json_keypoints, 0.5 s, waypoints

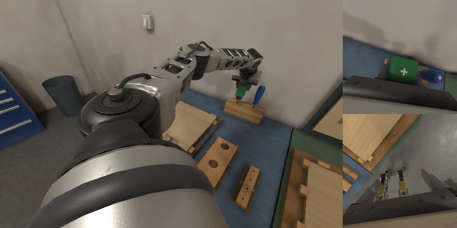R 369 -162 1049, 0 0 -100, 0 -100 0, 110. L 621 581 966, 45 36 -82, 62 -78 0, 42. Base. Head 72 39. Camera 66 82 1305, 24 74 -63, 95 -31 0
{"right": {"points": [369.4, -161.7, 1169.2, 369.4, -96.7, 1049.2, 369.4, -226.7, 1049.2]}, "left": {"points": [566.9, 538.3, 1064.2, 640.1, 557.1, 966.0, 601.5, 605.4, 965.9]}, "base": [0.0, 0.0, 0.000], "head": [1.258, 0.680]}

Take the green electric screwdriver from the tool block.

{"left": {"points": [575.0, 528.9, 1123.1, 638.7, 565.4, 1024.7, 598.7, 598.4, 1024.7]}, "base": [0.1, -0.1, 0.000], "head": [1.256, 0.680]}
